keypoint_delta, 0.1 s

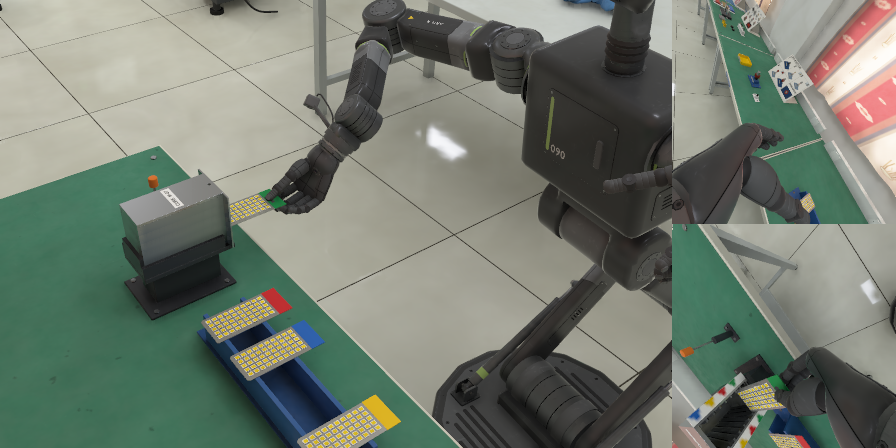R -120 854 1180, -72 8 -69, -12 96 24, 0, tips 16 43 124, 22 55 125, 4 51 125, -13 48 121, -28 50 109. L 350 550 708, -90 39 -17, -30 -28 91, 96, tips 15 12 123, 21 -106 124, 4 -106 125, -13 -107 122, -28 -104 102. Base. Camera 963, 0 61 79, 100 0 0

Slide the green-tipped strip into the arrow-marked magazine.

R496500497501501501501501501t495529485i498480490m501491495r501497499l500500500 L500500500 B500500500
